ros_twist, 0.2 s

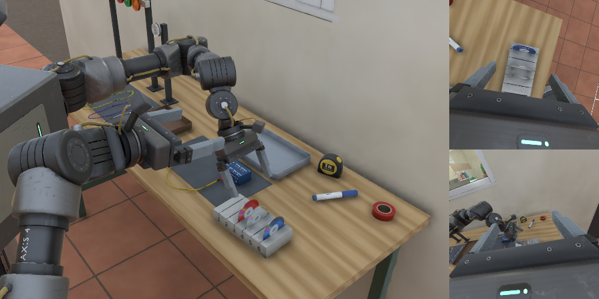R 487 64 447, 51 84 -16, 85 -53 -5, 110. L 535 307 157, 46 -26 -85, -50 -87 0, 110. Camera 743 -579 864, -25 79 -56, 95 30 0

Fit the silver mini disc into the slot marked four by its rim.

right_twist: {linear: {x: 0.000, y: 0.000, z: 0.000}, angular: {x: 0.00, y: 0.00, z: 0.00}}
right_gripper: {position: 0.110}
left_twist: {linear: {x: -0.042, y: 0.026, z: 0.062}, angular: {x: 0.00, y: 0.00, z: 0.00}}
left_gripper: {position: 0.110}
